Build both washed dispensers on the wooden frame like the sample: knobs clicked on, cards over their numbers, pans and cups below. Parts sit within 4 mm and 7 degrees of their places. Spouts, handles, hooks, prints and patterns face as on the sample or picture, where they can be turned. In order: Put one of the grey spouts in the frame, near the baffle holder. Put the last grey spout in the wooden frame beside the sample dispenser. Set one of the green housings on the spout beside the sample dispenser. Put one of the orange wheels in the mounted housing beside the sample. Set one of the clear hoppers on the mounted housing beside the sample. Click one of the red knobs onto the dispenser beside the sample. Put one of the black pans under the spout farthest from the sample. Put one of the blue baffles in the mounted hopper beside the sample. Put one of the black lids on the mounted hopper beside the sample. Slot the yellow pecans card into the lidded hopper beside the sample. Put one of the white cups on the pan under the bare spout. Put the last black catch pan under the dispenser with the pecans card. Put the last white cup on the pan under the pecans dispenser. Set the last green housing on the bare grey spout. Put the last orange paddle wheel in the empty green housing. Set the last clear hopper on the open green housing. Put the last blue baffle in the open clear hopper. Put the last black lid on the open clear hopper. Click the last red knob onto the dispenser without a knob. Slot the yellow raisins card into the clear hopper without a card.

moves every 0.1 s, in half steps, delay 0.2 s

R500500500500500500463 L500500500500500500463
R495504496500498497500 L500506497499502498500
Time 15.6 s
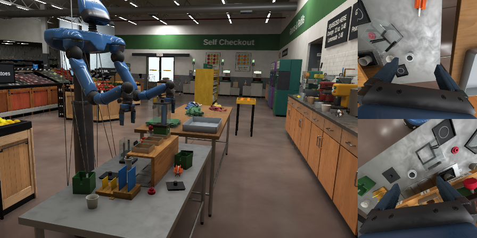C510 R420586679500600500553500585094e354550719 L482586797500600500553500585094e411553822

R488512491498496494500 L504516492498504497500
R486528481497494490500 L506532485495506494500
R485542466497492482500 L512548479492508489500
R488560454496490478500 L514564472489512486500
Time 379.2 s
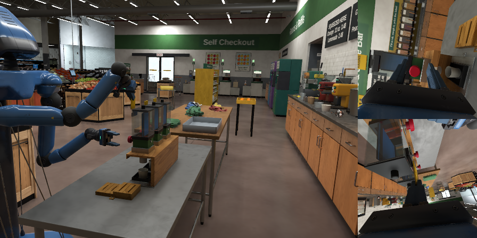C510 R438539624515567573403496525003e375556567 L417598622584500446501600501052e299638646

R508506497
R508506497
R506508498
R504510499
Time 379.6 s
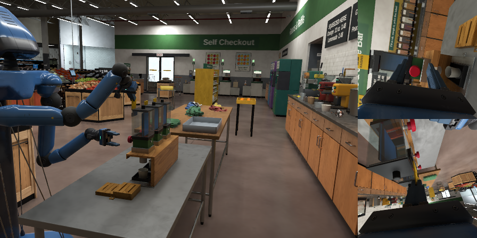C510 R440540624515567573403495524003e375556566 L417598622584500446501600501052e299638646

R502510499
R500510500
R500510500
R500510500
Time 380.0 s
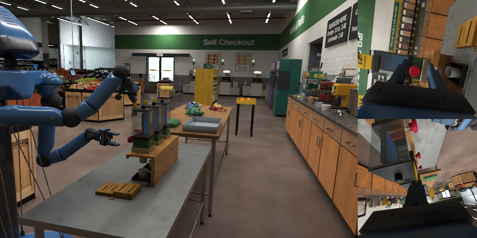C510 R441542624515567573403495525003e375557566 L417598622584500446501600501052e299638646

R499510498
R500510500
R500512500
R500512500
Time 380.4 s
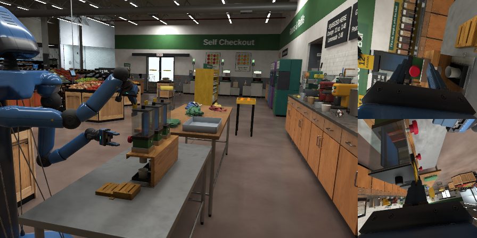C510 R441544624515567573403496525003e375559566 L417598622584500446501600501052e299638646

R500510500
R498506501500500500513
R498504501
hold
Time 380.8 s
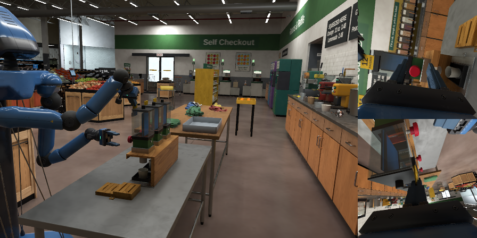C510 R441547624515567573403495524003e375561566 L417598622584500446501600501052e299638646

R500500500
hold
hold
hold
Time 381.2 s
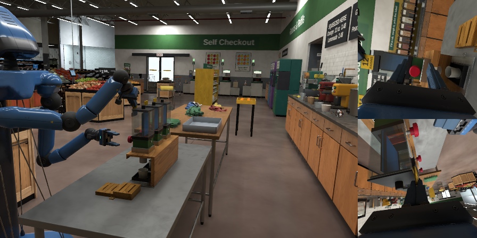C510 R441547624515567573403495525013e374562566 L417598622584500446501600501052e299638646

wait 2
R496490489 L501498515500502500540
R494478477500500500540 L501498534501504502540
R494464462500500500540 L496492558500504500540
R492458452502500499540 L493486578497506499540
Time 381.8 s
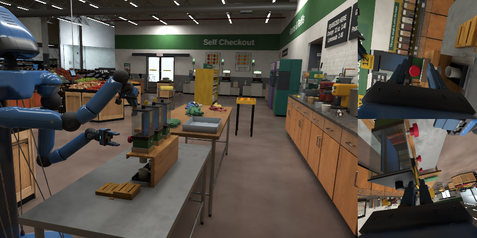C510 R440546622515567573403496525016e375561564 L417598625583500445500600501052e301638645

R494460443506502498540 L488484595497506499540
R498468437507504496540 L482486603499504498530
R502478436510506492540 L479492606501500497500
R502484438514508491540 L479500606
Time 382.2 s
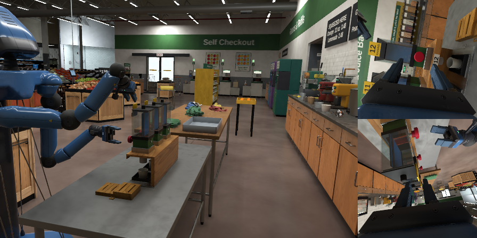C510 R439538613516565574403496525037e376559559 L416596640581499442501600499079e307639645

R502490451512506492530 L481508599500494500500
R502494468506504494500 L484514590501492502500
R501496485503502497500 L489514567501494502500
L494512544501496502500
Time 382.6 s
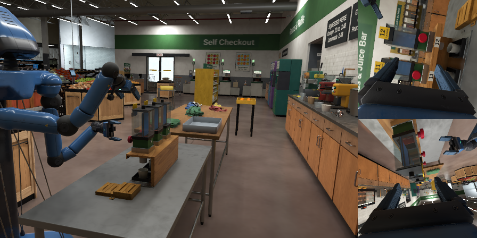C510 R440535599525557578405500530094e377565549 L411596665583498444502600500094e315639650

R500500500 L499508522
hold
hold
hold
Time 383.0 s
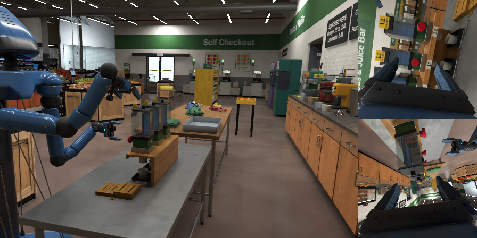C510 R440534598526556579405500531094e377565548 L409598673584500445501600500094e317639652

hold
hold
L499500498
hold
hold
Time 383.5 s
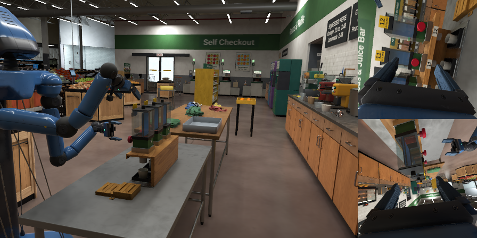C510 R440534598525556579405500531094e377565548 L409598673584500446501600500094e316639652

hold
hold
hold
hold
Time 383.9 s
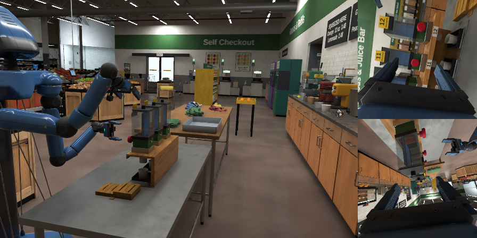C510 R440534598525556579405500531094e377565548 L409598673584500446501600500094e316639652

hold
hold
hold
hold
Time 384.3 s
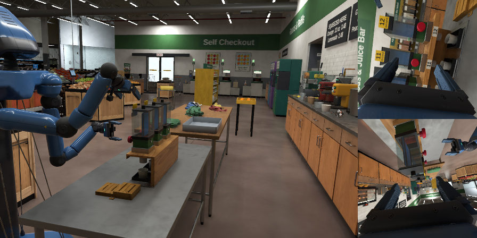C510 R440534598526556579405500531094e377565548 L409598673584500446501600500094e316639652

done
